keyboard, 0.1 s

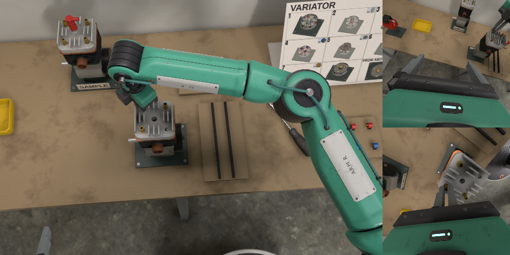R -140 864 405, 0 100 -1, 69 0 -73, 9. L -354 751 54, -16 64 76, 98 1 20, 110. Base. Camera 1113, -1 93 37, 100 1 0

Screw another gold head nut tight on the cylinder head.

R> e3 x9
